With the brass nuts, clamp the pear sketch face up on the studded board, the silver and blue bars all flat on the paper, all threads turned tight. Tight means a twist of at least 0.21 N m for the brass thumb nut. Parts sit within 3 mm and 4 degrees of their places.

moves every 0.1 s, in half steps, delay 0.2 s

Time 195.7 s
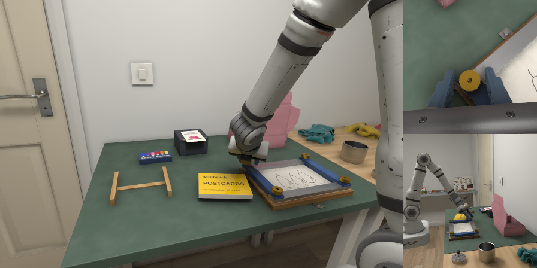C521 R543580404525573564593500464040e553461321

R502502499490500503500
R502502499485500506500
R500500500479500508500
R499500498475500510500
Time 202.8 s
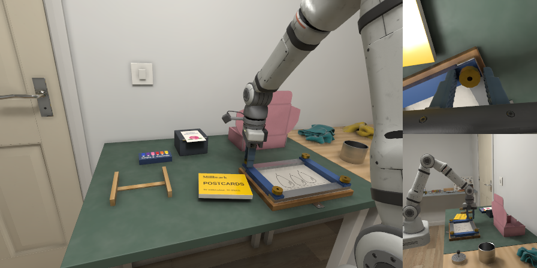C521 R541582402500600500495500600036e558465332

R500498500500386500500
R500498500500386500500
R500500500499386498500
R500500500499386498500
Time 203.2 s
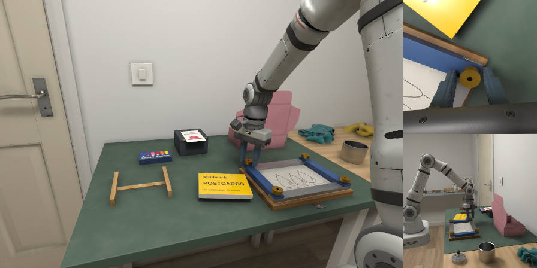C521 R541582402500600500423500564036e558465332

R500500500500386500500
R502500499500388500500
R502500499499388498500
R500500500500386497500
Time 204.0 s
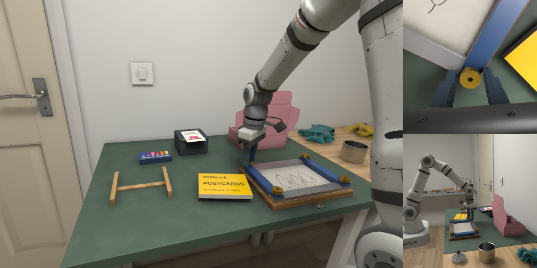C521 R542582402500600500444500417036e558465332

R500500500500386497500
R500498500499386498500
R500500500499386498500
R500500500500386500500
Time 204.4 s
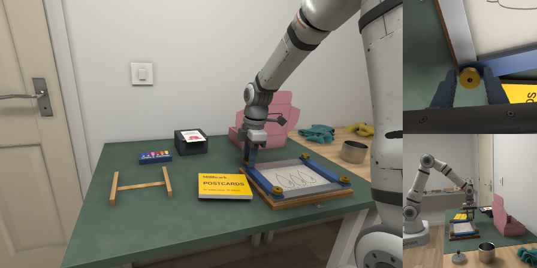C521 R542582402500600500523500403036e558465332

R500500500500386500500
R500500500500390500500
R500500500500410500500
R500500500500440500480
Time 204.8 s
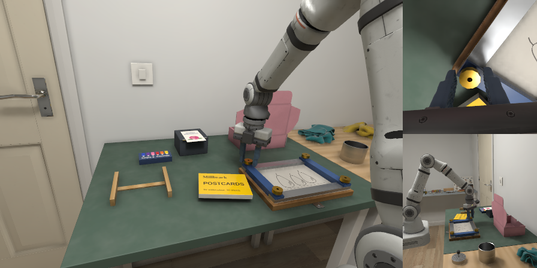C521 R541582402500600500588500452036e558465332

R502498499500488500500
R502498499500532500500
R500500500500574500500
R503500500500600500500
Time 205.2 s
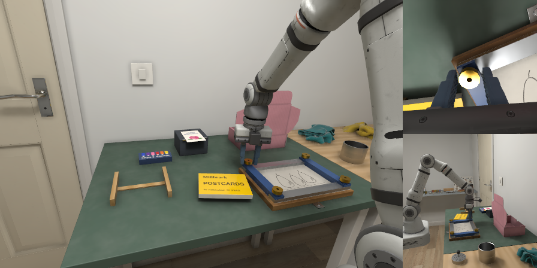C521 R542582402500600500600500493029e558465332

R503500500500612500500
R503500500500616500500
R503500500501616502500
R503500500501616502500
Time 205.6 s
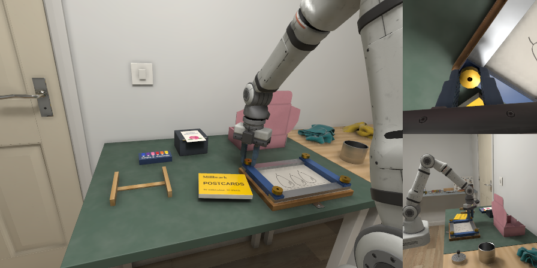C521 R541582402500600500576500435026e558465332

R502500499500616500500
R500500500500616500500
R500500500500614500500
R500500500501614502500
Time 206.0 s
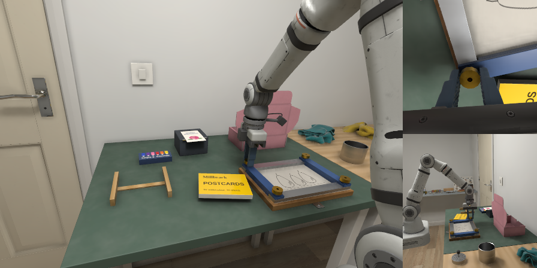C521 R542582402500600500502500400026e558465332

R500500500501614502500
R501498502501614502500
R501498502501614502500
R501498502501614502500
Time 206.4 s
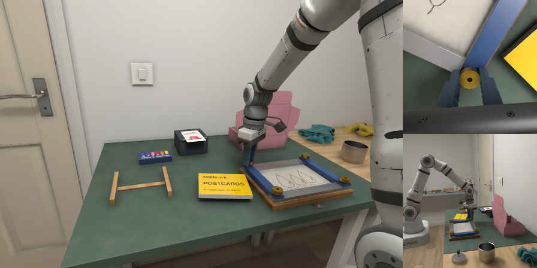C521 R541582401501600500427500432025e558465332

R501498502501614502500
R501498502501614502500
R501498502501614502500
R501498502503614500500
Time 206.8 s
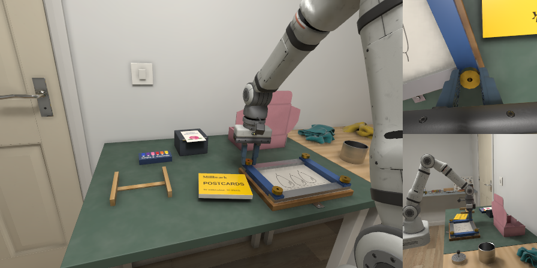C521 R541582401501600499400501508025e558465332

R502498503503614500500
R504498502503614500500
R504498502503614500500
R503498500503614500500
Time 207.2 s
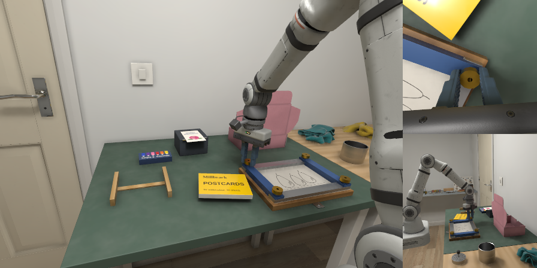C521 R541582401501600499438501579025e558465332

R503498500503614500500
R503498500503614500500
R503498500503614500500
R503498500503610500500
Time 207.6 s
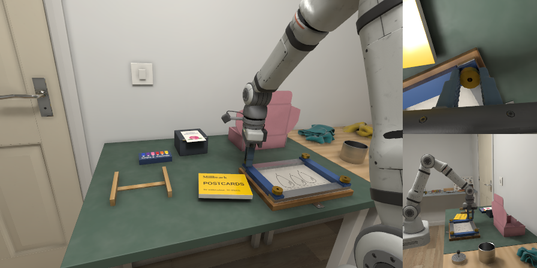C521 R541582402501600499507501600025e558465333

R503498500503590500500
R503498500503566500500
R502498499502536499500
hold
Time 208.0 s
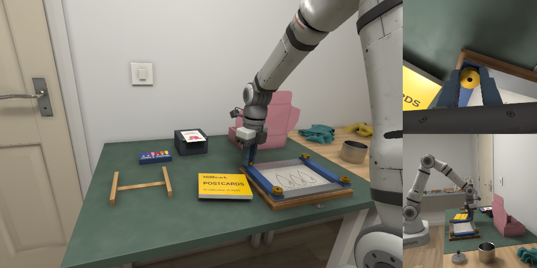C521 R541582402500600499580500560025e558465333

hold
hold
R502498499502478499511
R502498499502454499500
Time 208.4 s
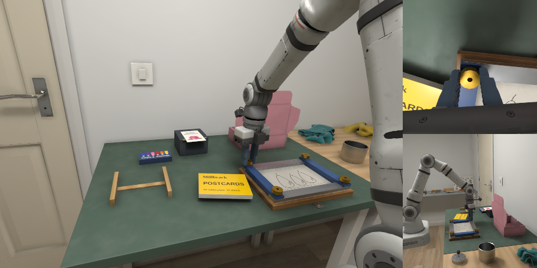C521 R541582402500600500589500546025e558465332

R502498499502424499500
R502498499502400499500
R502500499499388498500
R501500502499386498500
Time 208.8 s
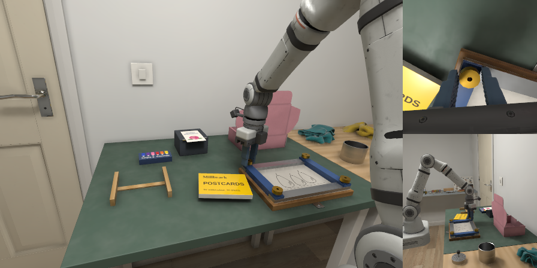C521 R541582402500600500571500571035e558465332

R501500502500386500500
R500500500500386500500
R499500498499386498500
R500500500500386497500
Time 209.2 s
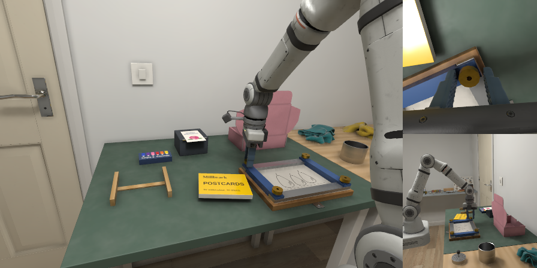C521 R542582402500600500496500600036e558465332

R500498500500386500500
R500498500500386500500
R500500500500386500500
R500500500499386498500
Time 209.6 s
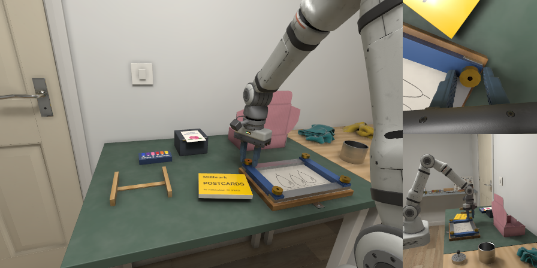C521 R542582402500600500423500564036e558465332

R500500500499386498500
R500500500500386500500
R502500499500386500500
R502498499502386499500
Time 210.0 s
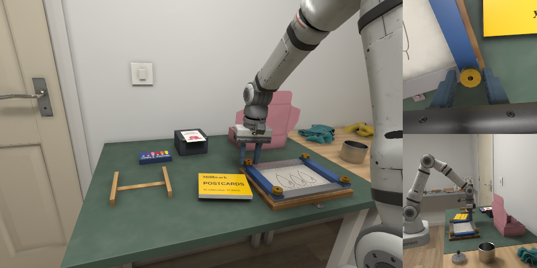C521 R541582402500600500401500486036e558465332

R500500500500386497500
R500500500499388498500
R500500500499388498500
R500500500500386500500
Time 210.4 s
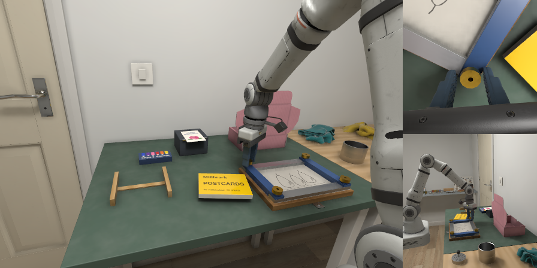C521 R542582402500600500444500417036e558465332

R499498498500386500500
R500500500500386500500
R500500500502386499500
R500500500502386499500
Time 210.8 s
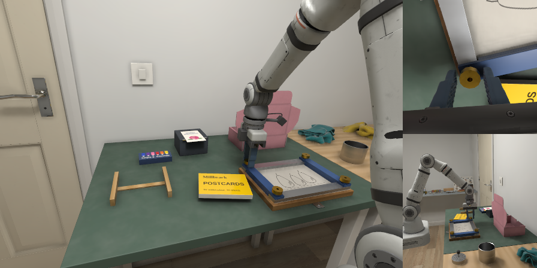C521 R542582402500600500523500403036e558465332

R500498500499386498500
R500498500499390498500
R500500500500410500500
R500500500500440500480
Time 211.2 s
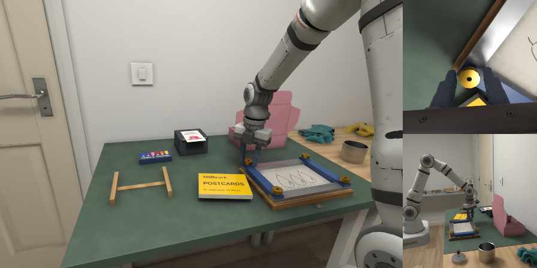C521 R542582402500600500587500451036e558465332

R500500500500486500500
R500500500500532500500
R502500499500574500500
R500500500500600500500
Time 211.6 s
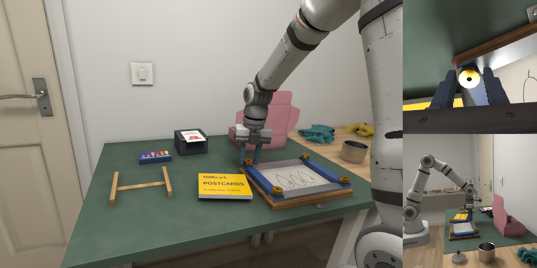C521 R541582402500600500600500493036e558465332

R500500500501610502500
R500500500501612502500
R502498499500614500500
R502498499500614500500
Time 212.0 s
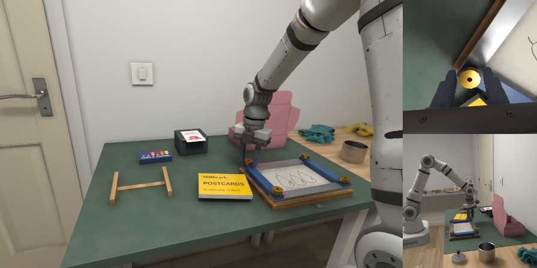C521 R541582402500600500575500434032e558465332

R500498500501614502500
R500498500501614502500
R500498500501614502500
R500498500501614502500
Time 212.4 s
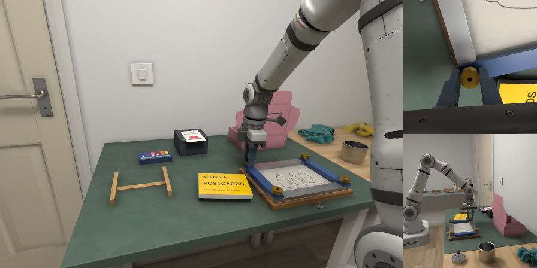C521 R542582402501600500502500400025e558465332

R500498500501614502500
R501498502501614502500
R501498502501614502500
R501498502501614502500
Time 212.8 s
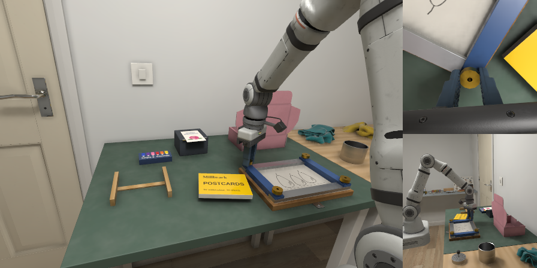C521 R541582401501600500427501431025e558465332

R501498502501614502500
R501498502502614503500
R501498502504614502500
R502498503503614500500
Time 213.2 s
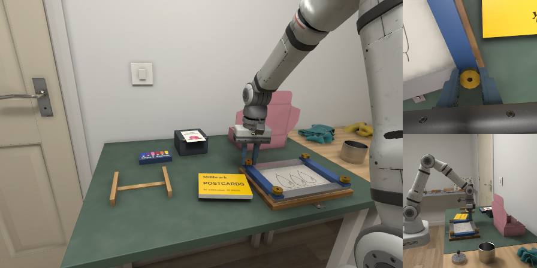C521 R541582401501600499400501508025e558465332

R504498502501614502500
R504498502501614502500
R504498502503614500500
R503498500503614500500
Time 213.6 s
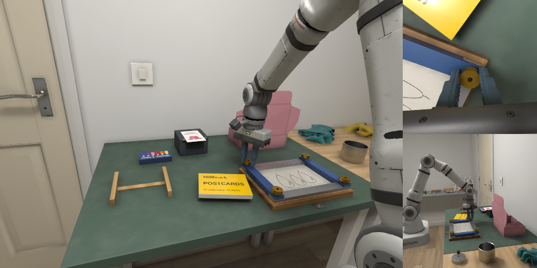C521 R541582401501600499438501579025e558465332

R503498500503614500500
R503498500503614500500
R503498500503614500500
R503498500503610500500
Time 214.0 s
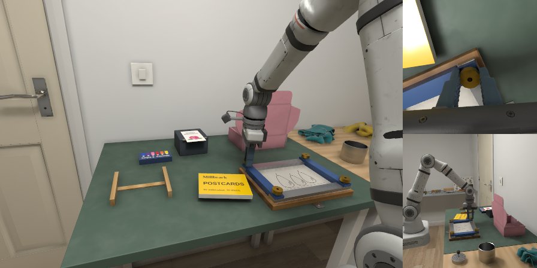C521 R541582402500600499517501599025e558465333

R504498499503590500500
R504498499502566499500
R502498499500536500500
hold
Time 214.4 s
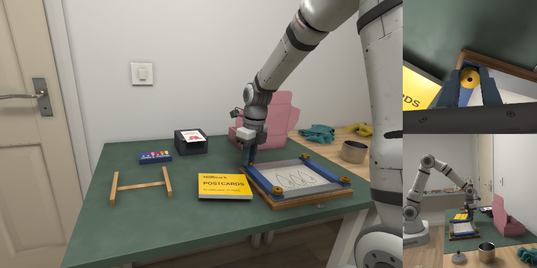C521 R541582402500600500580500560025e558465332

hold
R502498499500478500511
R502498499500454500500
R502498499502424499500
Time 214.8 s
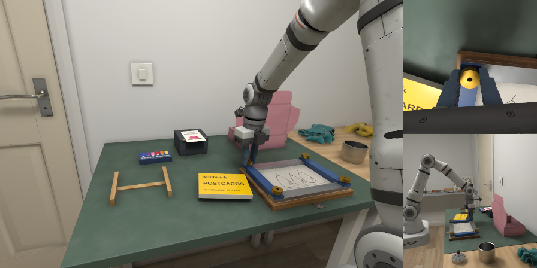C521 R541582402500600500589500546025e558465332

R503498498502398499500
R502498499499388498500
R501500502499386498500
R498500501499386498500
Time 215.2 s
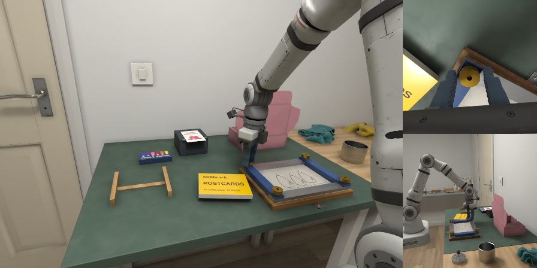C521 R542582401500600501554499584036e558464332

R499500498500386500500
R500500500500386500500
R502500499499386498500
R500500500499386498500
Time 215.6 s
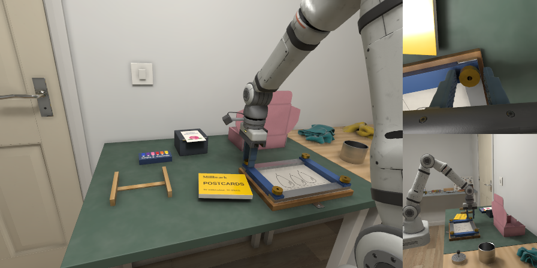C521 R541582402500600500475500597036e558465332

R500500500500386500500
R500500500500386500500
R500498500499386498500
R500498500499386498500
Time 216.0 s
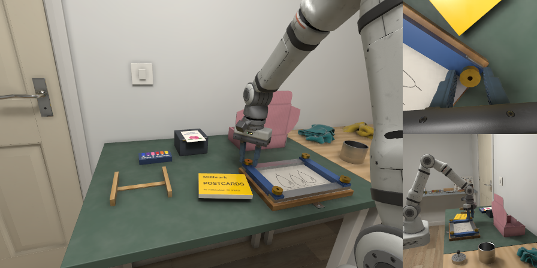C521 R541582402500600500411500546036e558465332

R500500500500388500500
R500500500500388500500
R500500500502386499500
R500500500502386499500
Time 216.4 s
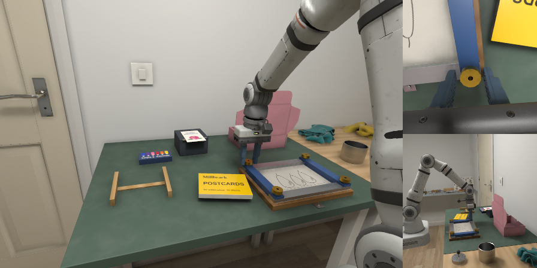C521 R542582402500600500406500466036e558465332

R502500499499386498500
R500500500499386498500
R500500500500386500500
R500498500500386500500
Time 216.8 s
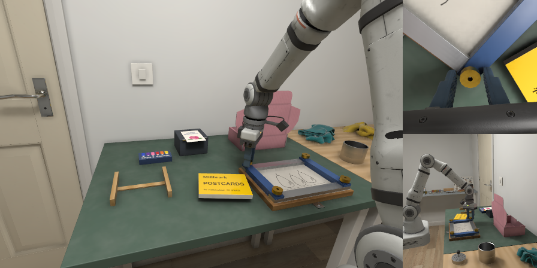C521 R542582402500600500462500408036e558465332

R500498500502386499500
R500500500500386497500
R502500499499386498500
R500500500499386498500
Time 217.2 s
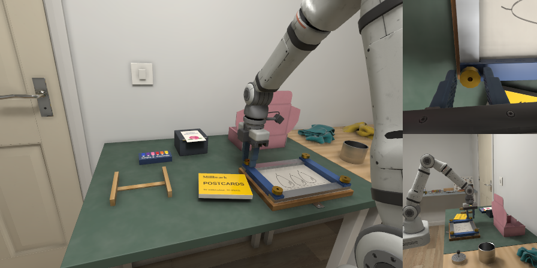C521 R542582402500600500543500410036e558465332

R500500500500390500500
R499500498500410500500
R500500500500440500480
R500500500500488500500
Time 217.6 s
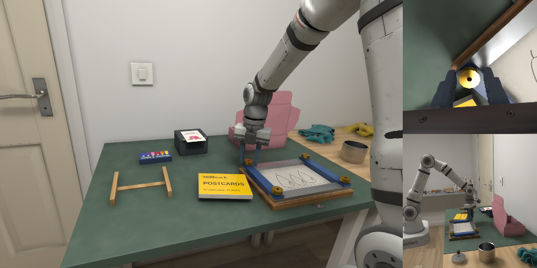C521 R541582402501600500595499470036e558465332

R500498500500532500500
R500498500500574500500
R503498500501600502500
R503498500501612502500
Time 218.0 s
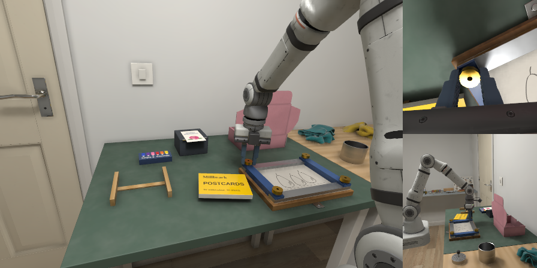C521 R541582402500600500599500484026e558465332

R503498500501614502500
R503498500501614502500
R503498500501614502500
R503498500501614502500
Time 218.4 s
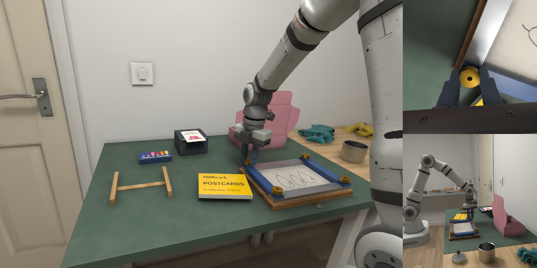C521 R541582402501600500560500420025e558465332

R503498500501614502500
R503498500501616502500
R503498500501616502500
R503498500501614502500
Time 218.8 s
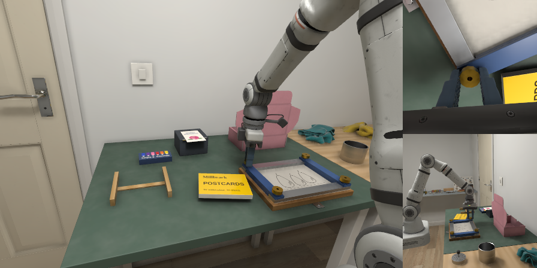C521 R541582402501600500482500402025e558465332

R503498500501614502500
R503498500501614502500
R503498500501614502500
R503498500501614502500
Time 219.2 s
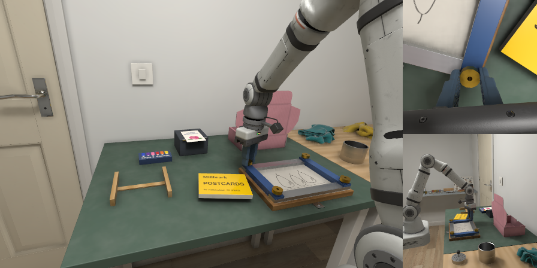C521 R541582402500600500415500447025e558465332

R503498500501616502500
R503498500501616502500
R503498500501614502500
R503498500501614502500
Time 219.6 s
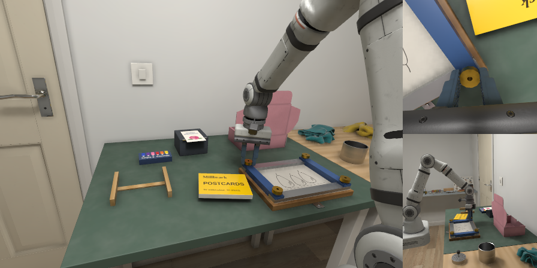C521 R541582402500600500404500528025e558465332

R503498500501614502500
R503498500501614502500
R503498500503614500500
R503498500503614500500
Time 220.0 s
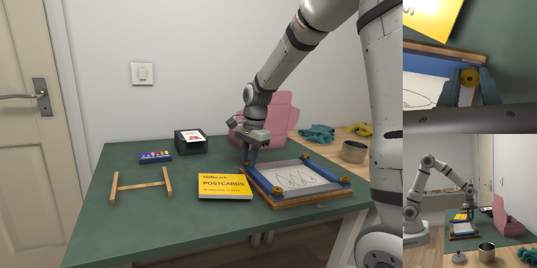C521 R541582402501600499456501590025e558465332

R503498500503616500500
R503498500503616500500
R503498500503610500500
R503498500503590500500
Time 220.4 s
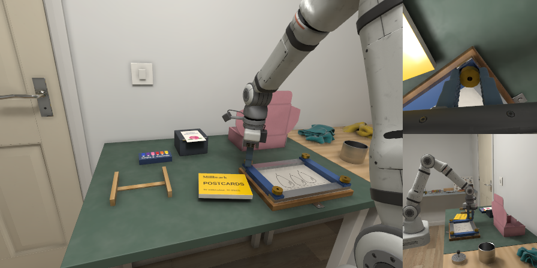C521 R541582402500600499536501593025e558465333

R503498500503566500500
R503498500502536499500
hold
hold
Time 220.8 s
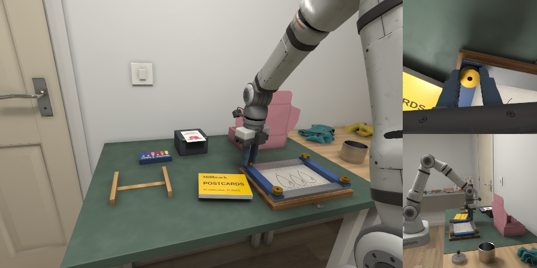C521 R541582402500600500586500551025e558465332

hold
R503496500502478499511
R503496500502454499500
R503496500502426499500
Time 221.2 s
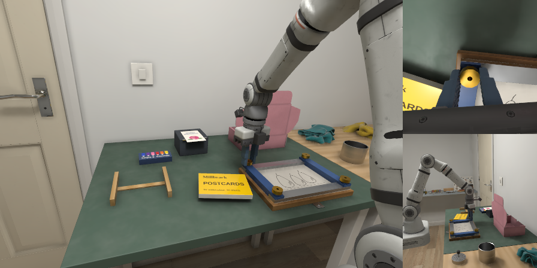C521 R541582402500600500589500547025e558465332

R503498500502406499500
R500500500499396498500
R500500500499394498500
R500500500500394500500
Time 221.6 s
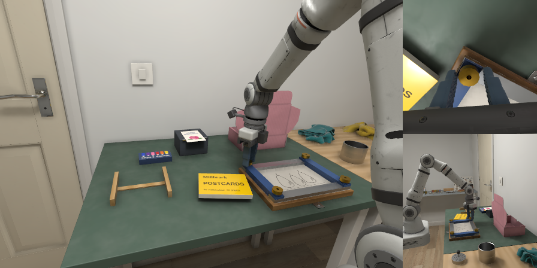C521 R542582402500600500556500583036e559464332

R499500498500396500500
R500500500500396500500
R500500500499394498500
R500500500499394498500
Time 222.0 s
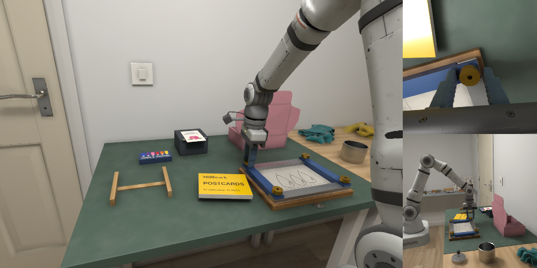C521 R542582402500600500483500598036e558465332

R500500500500396500500
R500498500500396500500
R500498500502394499500
R500500500502394499500
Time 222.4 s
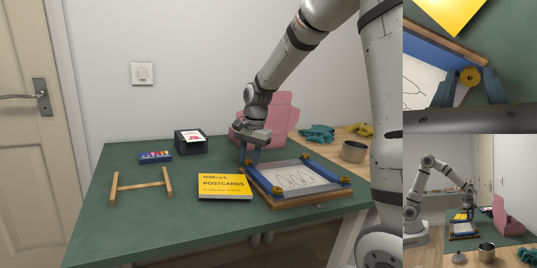C521 R541582402500600500419500559036e558465332

R500500500499394498500
R500500500499396498500
R500500500499396498500
R502500499500394500500
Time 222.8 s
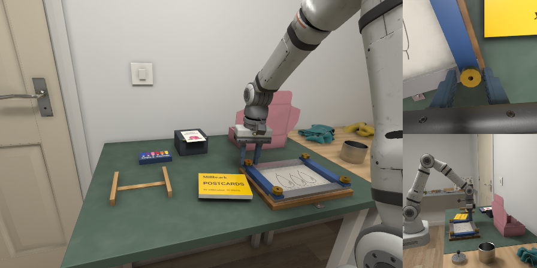C521 R542582402500600500401500486036e558465332

R500498500500394500500
R500500500500394500500
R500500500500394497500
R500500500500396497500
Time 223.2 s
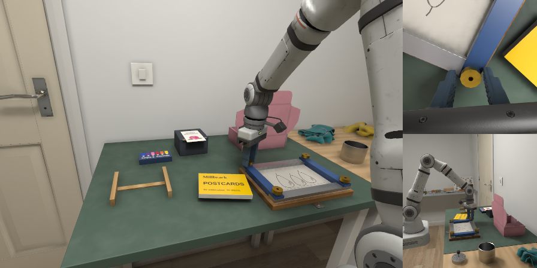C521 R542582402500600500439500421036e558465332

R499498498500396500500
R500498500500394500500
R502500499499398498500
R500500500499416498500
